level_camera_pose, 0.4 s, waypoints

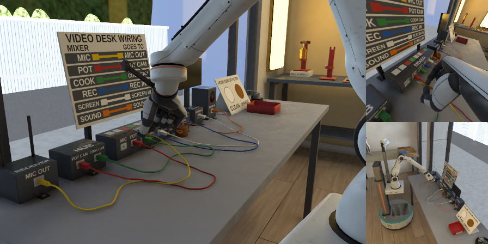R -114 286 945, -41 90 14, 33 0 95, 0, tips 25 53 155, 26 77 157, 9 64 89, -14 61 79, -31 60 72. Base. Camera 372, 0 25 97, 100 0 0
R472571486459590514533500595000t500500500i500500500m500500500r500500500l500500500 B500500500

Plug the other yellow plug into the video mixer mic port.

R469579487457590511526501596001t503520489i505482489r500500499l501500500
